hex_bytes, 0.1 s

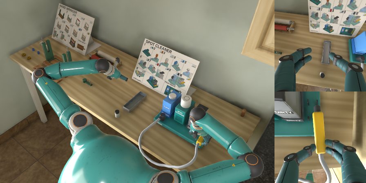R 328 1105 800, 23 97 12, 80 -12 -59, 21, tips 0 -19 145, 12 20 146, -12 20 146. L -93 974 1142, 34 78 53, 84 1 -55, 46, tips 0 32 145, 12 -31 147, -12 -31 146. Base. Camera 1219, 0 69 72, 100 0 0

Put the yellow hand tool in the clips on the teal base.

8CE7B08697F17FC809F23800800800800800800800800800800800800800800800A39800800800800800800800800800800800800
